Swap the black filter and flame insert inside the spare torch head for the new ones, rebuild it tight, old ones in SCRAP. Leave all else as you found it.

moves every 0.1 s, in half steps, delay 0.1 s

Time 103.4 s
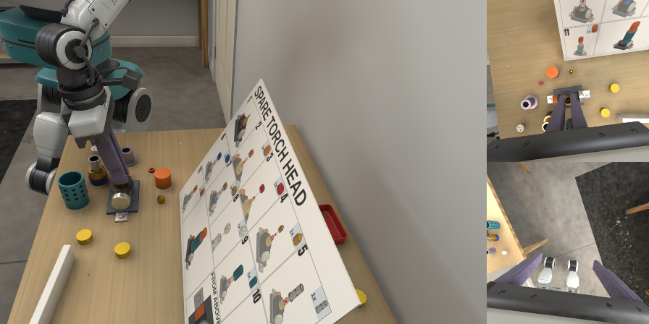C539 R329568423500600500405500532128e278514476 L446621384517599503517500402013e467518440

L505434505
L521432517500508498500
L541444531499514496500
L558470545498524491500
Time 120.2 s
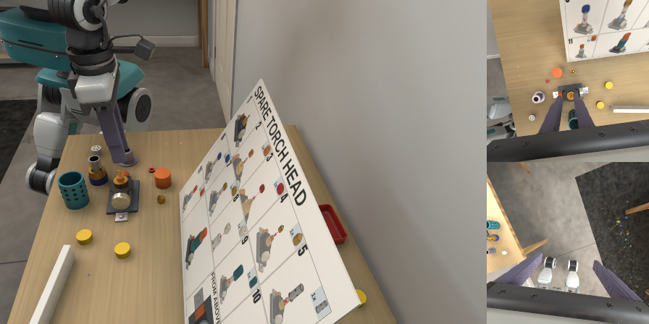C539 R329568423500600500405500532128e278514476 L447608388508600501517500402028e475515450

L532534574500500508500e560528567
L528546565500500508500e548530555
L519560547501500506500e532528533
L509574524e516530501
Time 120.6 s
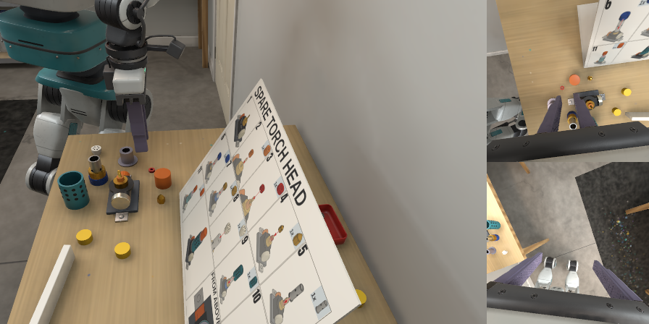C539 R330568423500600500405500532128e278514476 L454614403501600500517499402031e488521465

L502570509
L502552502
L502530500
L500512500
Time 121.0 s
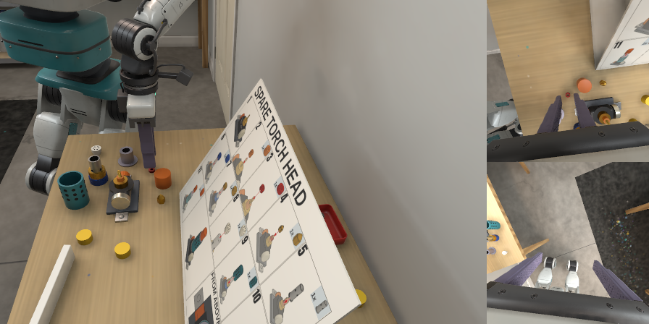C539 R329568423500600500405500532128e277514476 L455627406500600500517500402031e490527463

hold
hold
hold
hold
L500512500
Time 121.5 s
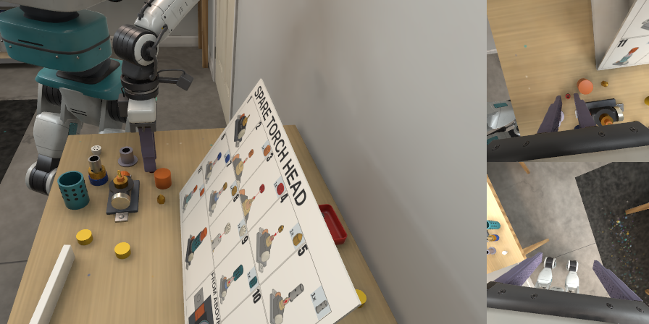C539 R329568423500600500405500532128e278514476 L455630406500600500517500402031e491528463

L500522500
L500522500
L500514498
hold
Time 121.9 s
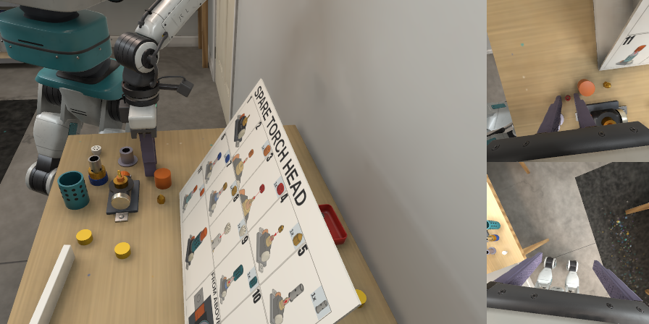C539 R330568423500600500405500532128e278514476 L455633406500600500517500402031e491530462

L500502500
L500500500500500500469
hold
L500502500
hold
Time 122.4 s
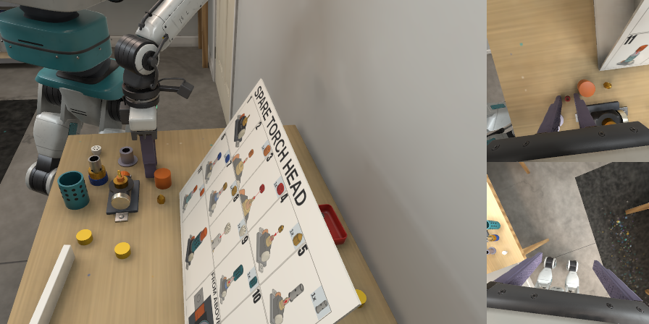C539 R329568423500600500405500532128e278514476 L455634406500600500517500402031e491530461

hold
hold
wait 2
L500486500
L500470500
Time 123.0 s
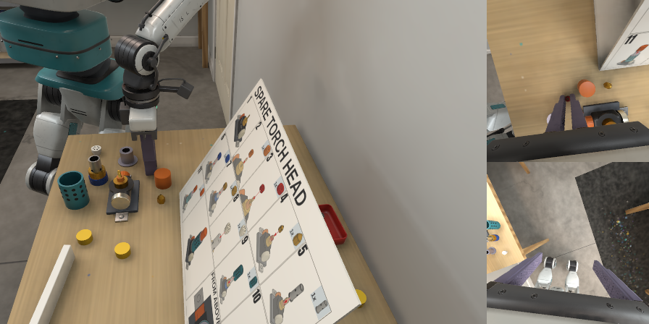C539 R329568423500600500405500532128e278514476 L455634406500600500517500402013e491530461

L500446500
L498430500
L494424489
L487428473e483474492
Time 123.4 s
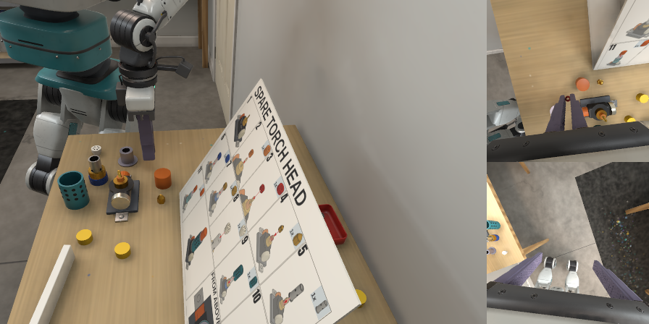C539 R329568423500600500405500532128e278514476 L455621406500600500517500402013e490525465

L479440451e472476468
L472454435
L469464430
L470472435
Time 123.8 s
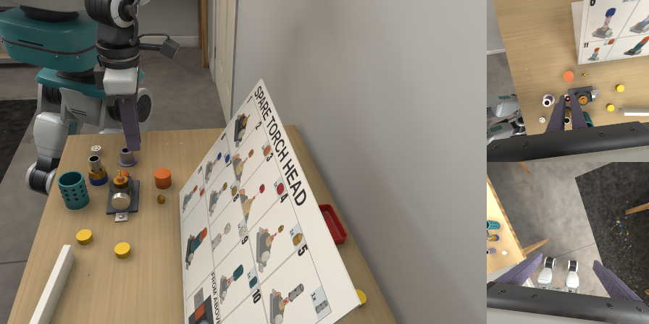C539 R329568423500600500405500532128e278514476 L450609395500600501518501402013e485520459

L476500448
L483528464
L494538480
L497532493
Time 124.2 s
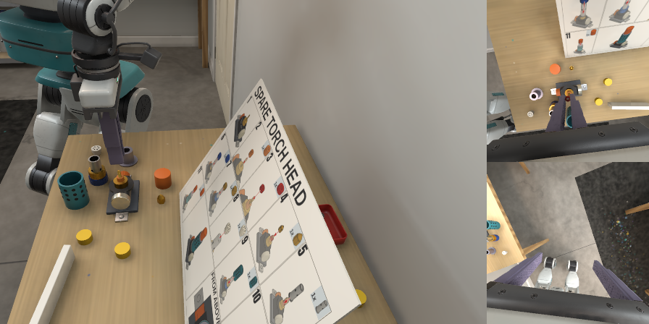C539 R329568423500600500405500532128e278514476 L445609385500600501517501402013e476518449

L500518500
hold
hold
hold
hold
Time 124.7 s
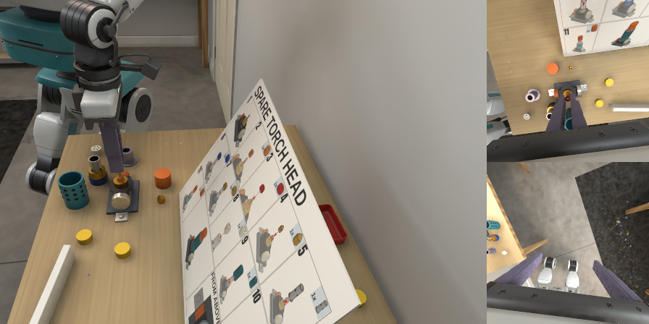C539 R329568423500600500405500532128e278514476 L445614384500600500517500402013e476520447

L500506500
L500514500
L500516500
L500514500
L500508500
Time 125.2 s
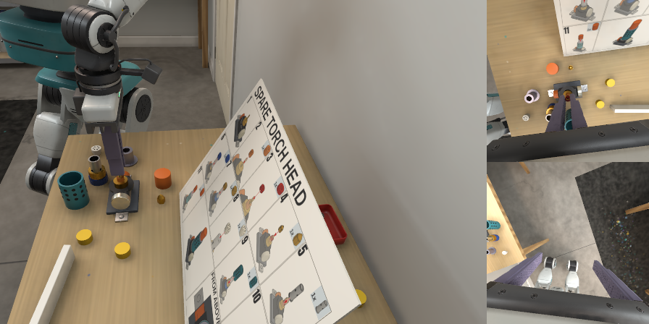C539 R329568423500600500405500532128e278514476 L445616384500600500517500402013e476520447

hold
L500500500
hold
L500502500
L500506500
L500512500
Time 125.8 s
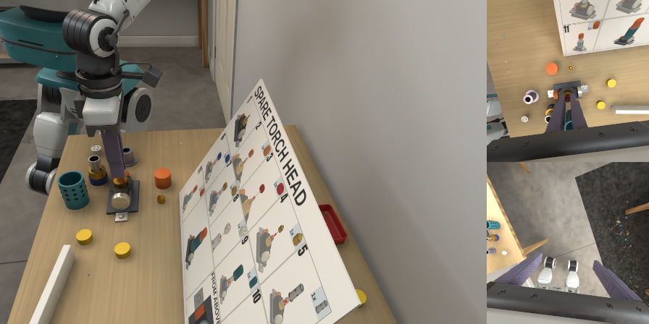C539 R329568423500600500405500532128e278514476 L445617384500600500517500402013e476521446

L500512500
L500508500
L500504500
hold
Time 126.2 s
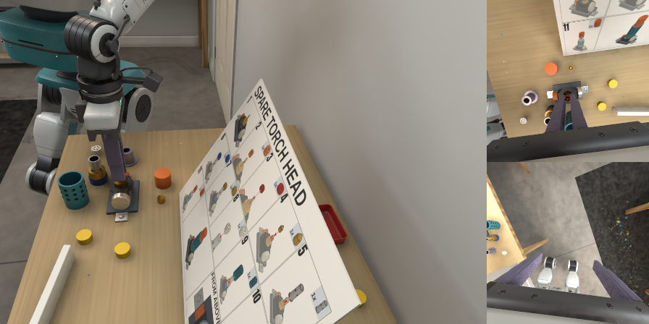C539 R329568423500600500405500532128e278514476 L445619384500600500517500402013e476521446

hold
L500502500500500500516
L500500500
hold
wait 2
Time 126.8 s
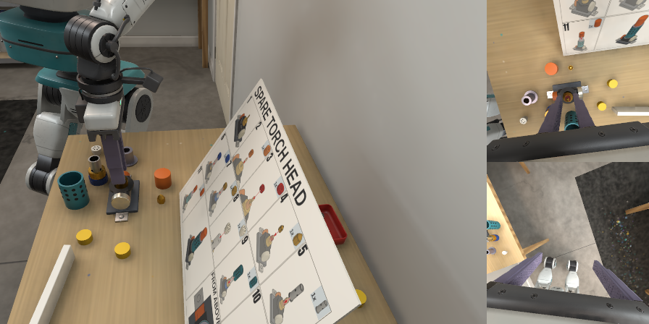C539 R329568423500600500405500532128e278514476 L445619384500600500517500402029e476521446

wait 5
L500492500
L500480500
L502466500
L504450499
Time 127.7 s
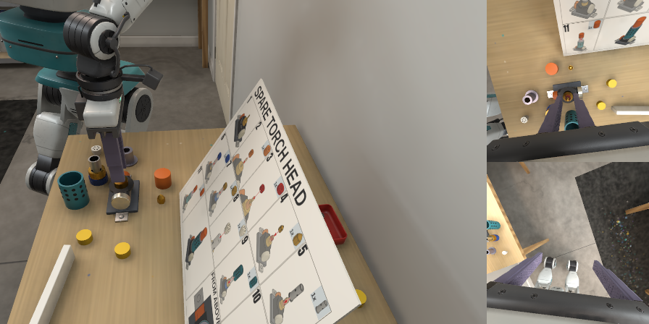C539 R329568423500600500405500532128e278514476 L445617384500600500517500402029e476521446

L516458499500494500500
L535484497500480500500
L548510495500470500503
L550522496500466500500
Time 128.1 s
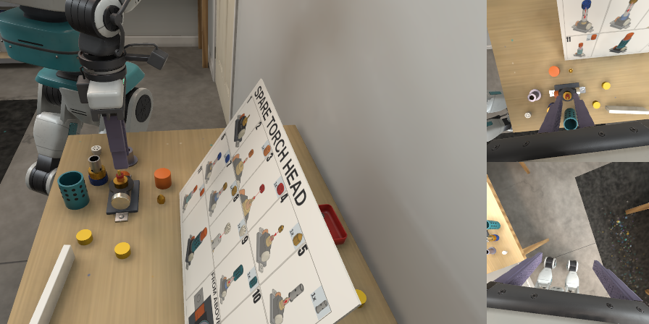C539 R329568423500600500405500532128e278514476 L449610384500600500524500403029e478519450

L548526495500466498500
L546528497500466498500
L539536498500470500500
L531544496500478500500
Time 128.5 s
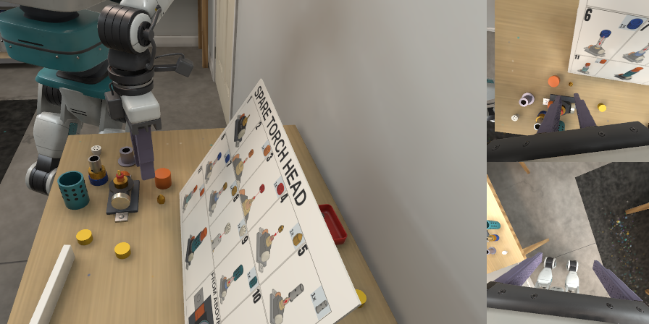C539 R329568423500600500405500532128e278514476 L459615383500600500548500412032e480522451

L523546499500488498500
L511540498
L502526500
L498510500
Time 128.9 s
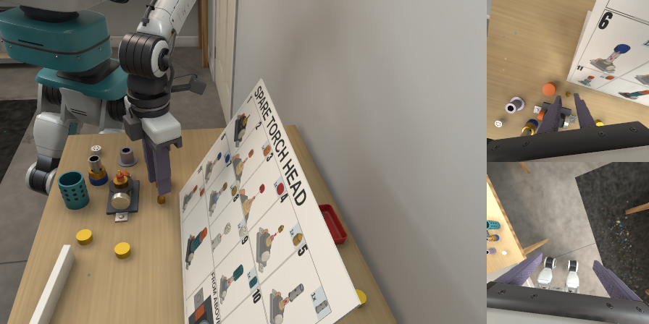C539 R329568423500600500405500532128e278514476 L465624383500600500557500418032e481526449

hold
hold
hold
hold
L500510500
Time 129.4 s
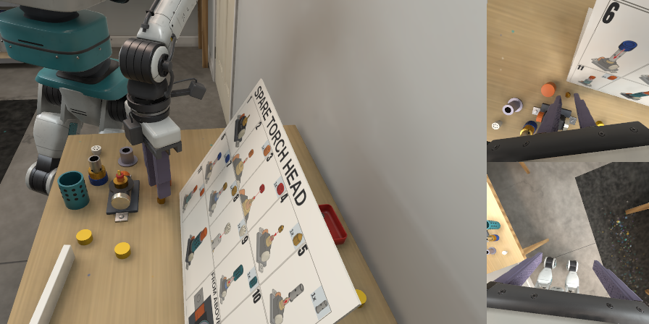C539 R329568423500600500405500532128e278514476 L464626383501600500557500418032e481527449

L500520500
L500532500
L502536500
L500526500
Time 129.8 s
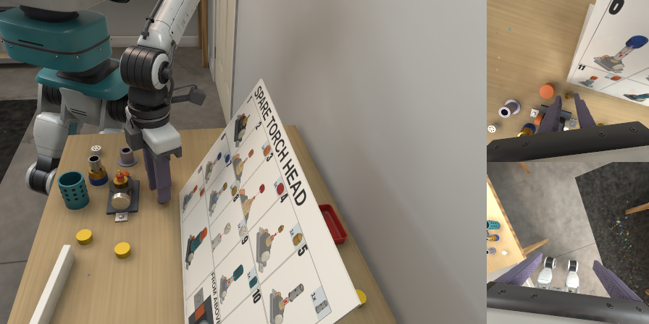C539 R329568423500600500405500532128e278514476 L464630383501600500557500418032e481528447

L500512500
hold
hold
L500500498500500502468
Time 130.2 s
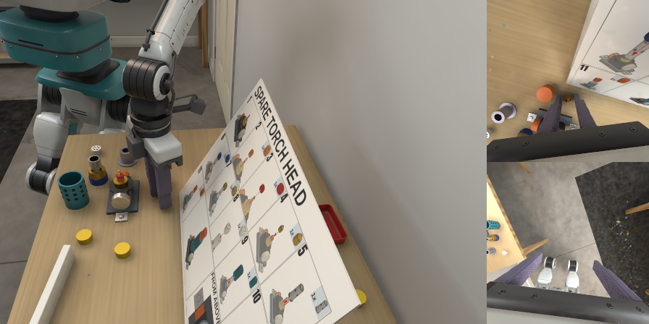C539 R329568423500600500405500532128e278514476 L464634383501600500557500418032e481530446

hold
L500502500
hold
hold
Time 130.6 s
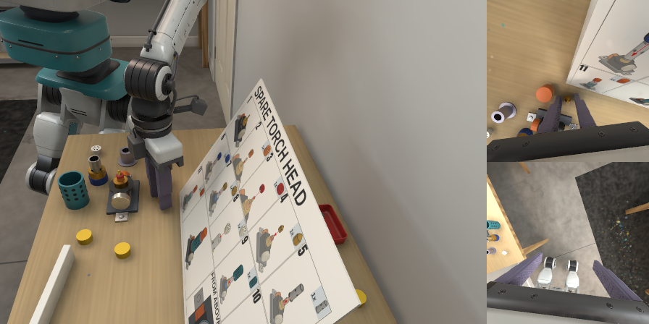C539 R330568423500600500405500532128e278514476 L464634383500600500557500418032e481530446

hold
hold
hold
L500484500
L500464500
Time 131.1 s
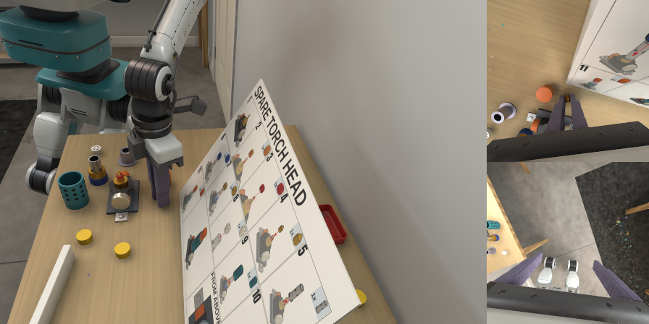C539 R329568423500600500405500532128e278514476 L464633383500600500557500418014e481530446

L498438500e499470516
L494422501
L475422503500504498500
L454432507502508498500
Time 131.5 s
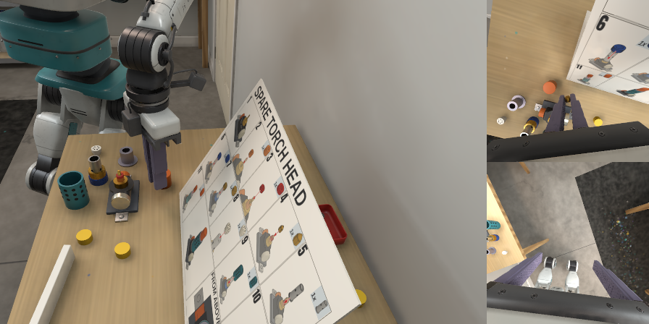C539 R329568423500600500405500532128e278514476 L463619383500600499557500418014e481525450

L436440505502510500500
L429452506500510500500
L440480506500510500500
L454508505
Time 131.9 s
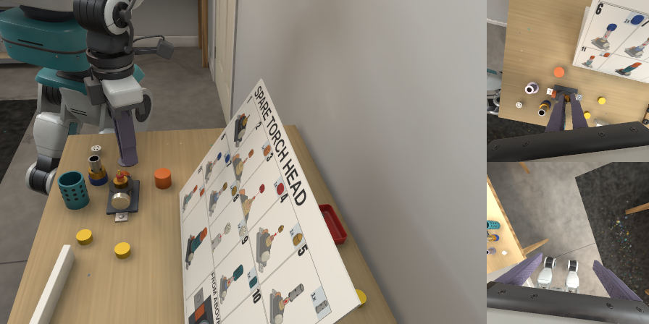C539 R329568423500600500405500532128e278514476 L450608384501600499550499414014e477517450

L475530501
L492534498500502502500
L500522500
hold
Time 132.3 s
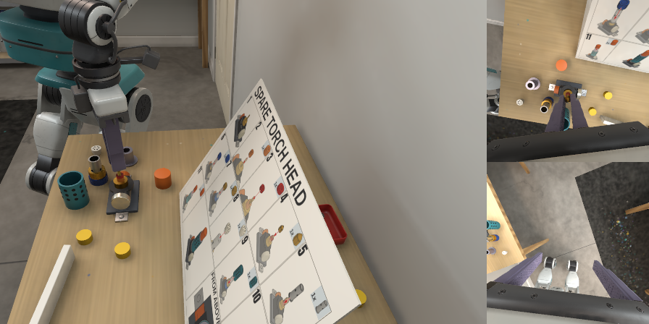C539 R329568423500600500405500532128e278514476 L445613384500600500549500413014e474517447

hold
hold
L500500500
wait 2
L500506500
L500512500
L500514500
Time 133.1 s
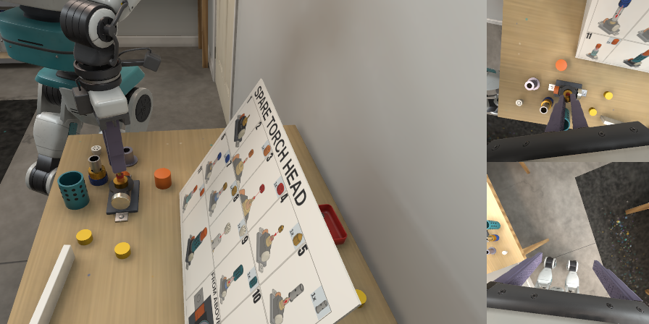C539 R329568423500600500405500532128e278514476 L445614384500600500548500412014e475518447

L500514500
L500512500
L500510500
hold
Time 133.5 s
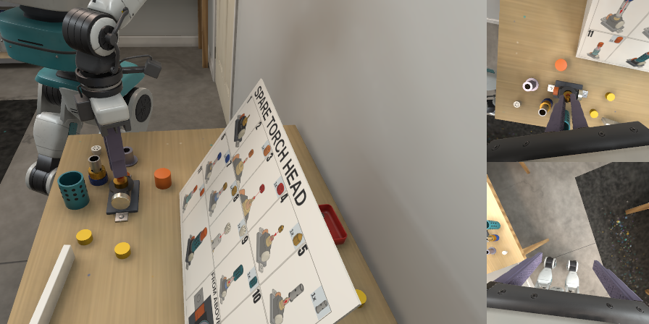C539 R329568423500600500405500532128e277514476 L445617384500600500548500412014e474519446

hold
hold
L500504500500544500500
L500504500500588500500
L500504500500604500500
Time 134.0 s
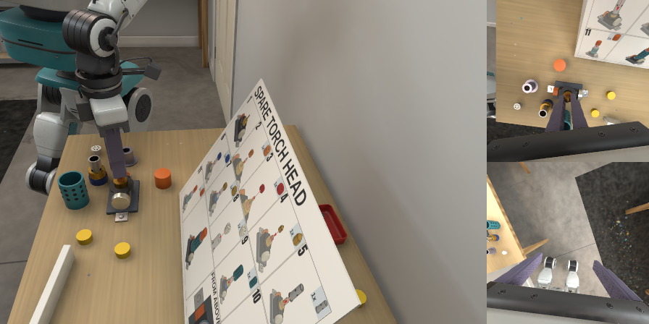C539 R329568423500600500405500532128e278514476 L445617384500600500537500407014e475520446

L500504500500604500500
L500504500500606500500
L500504500500606500500
L500504500500606500500
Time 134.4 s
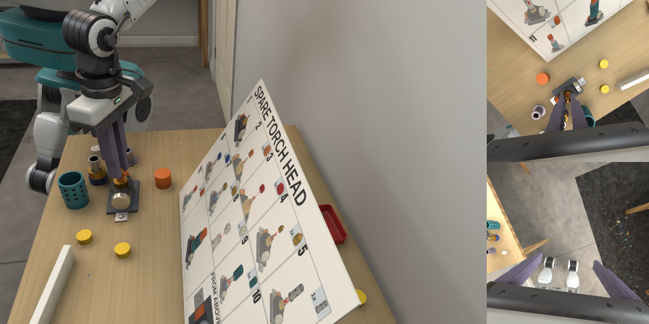C539 R329568423500600500405500532128e278514476 L445617384500600500461500408014e479524447

L500504500500606500500
L500504500500606500500
L500504500500606500500
L500504500500606500500
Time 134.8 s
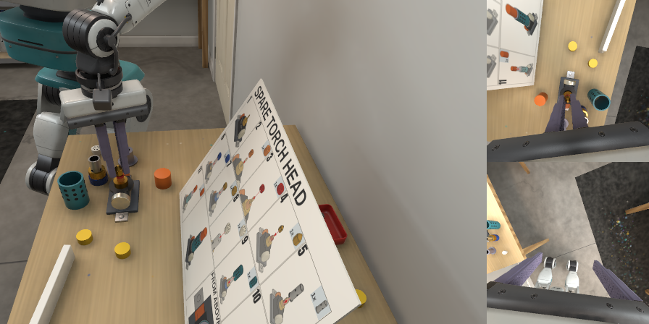C539 R329568423500600500405500532128e277514476 L445617384500600500407500463014e481528447

L500504500500606500500
L500504500500606500500
L500504500500606500500
L500504500500608500500
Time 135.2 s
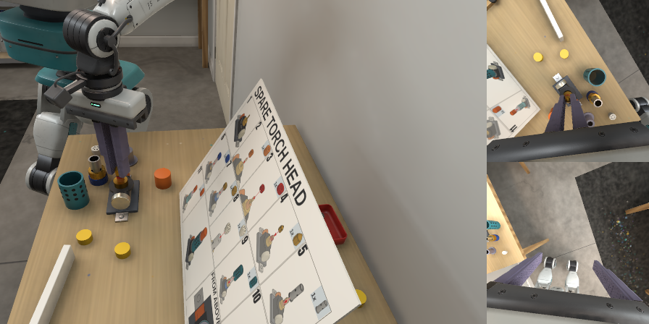C539 R329568423500600500405500532128e277514476 L445617384500600500408500539014e482531447

L500504500500608500500
L500504500500606500500
L500504500500606500500
L500504500500606500500
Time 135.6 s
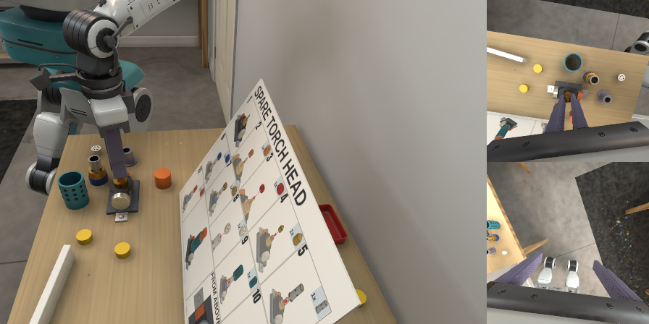C539 R329568423500600500405500532128e277514476 L445617384500600500464500593014e483533447

L500504500500606500500
L500504500500606500500
L500504500500606500500
L500504500500606500500
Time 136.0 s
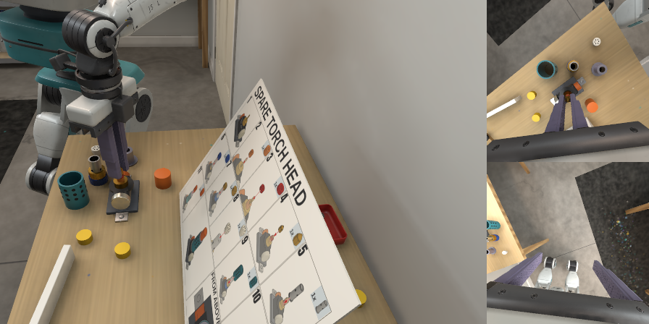C539 R329568423500600500405500532128e278514476 L445617384500600500541500591014e483534447

L500504500500606500500
L500504500500606500500
L500504500500606500500
L500504500500606500500
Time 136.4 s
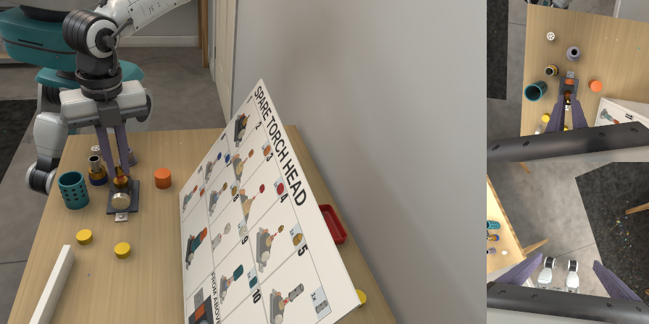C539 R329568423500600500405500532128e278514476 L445617384500600500589500545014e484535447

L500504500500600500512e504512501
L500504500500566500500
L500504500500528500500
L500504500500508500500
